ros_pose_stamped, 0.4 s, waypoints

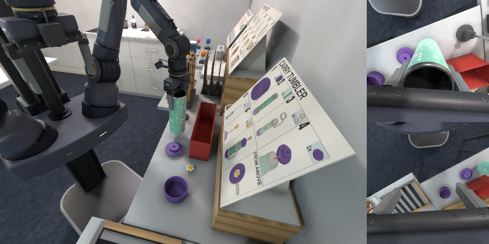R 316 -24 1211, 0 0 -100, 0 100 0, 110. L 378 314 995, 0 0 -100, 0 100 0, 72. Base. Camera 744 -155 1388, -44 63 -64, 80 60 3
right_pose: {position: {x: 0.3165, y: -0.0240, z: 1.2109}, orientation: {x: 0.001, y: -1.000, z: 0.001, w: 0.000}}
right_gripper: {position: 0.1100}
left_pose: {position: {x: 0.3775, y: 0.3141, z: 0.9945}, orientation: {x: 0.000, y: -1.000, z: -0.002, w: 0.001}}
left_gripper: {position: 0.0725}
base: {forward: 0.0000, left: 0.0000, turn_left: 0.000}

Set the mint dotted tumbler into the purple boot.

right_pose: {position: {x: 0.3169, y: -0.0244, z: 1.2107}, orientation: {x: 0.001, y: -1.000, z: 0.001, w: 0.001}}
left_pose: {position: {x: 0.4410, y: 0.1889, z: 1.0296}, orientation: {x: 0.000, y: -1.000, z: -0.001, w: 0.000}}
left_gripper: {position: 0.0625}
base: {forward: 0.0001, left: 0.0001, turn_left: 0.000}
